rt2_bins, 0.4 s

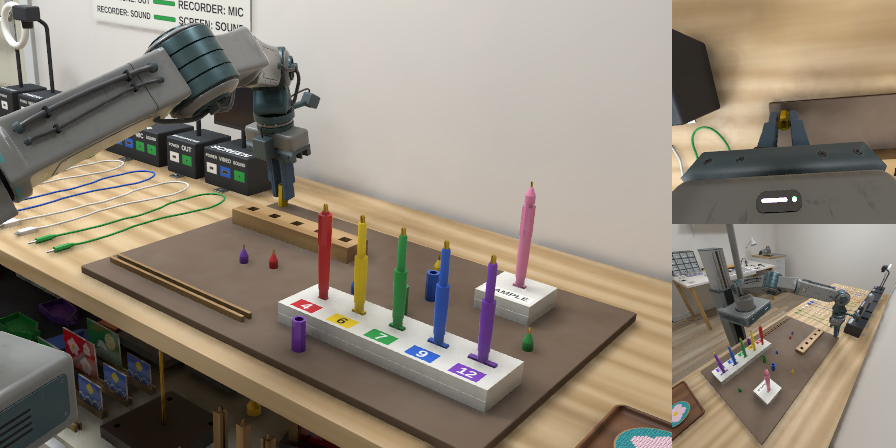R 776 -39 841, 16 -4 -99, -22 -97 0, 16. Camera -398 -722 1281, 84 41 -35, 45 -89 3

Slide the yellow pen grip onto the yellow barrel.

0 99 102 167 128 128 128 254
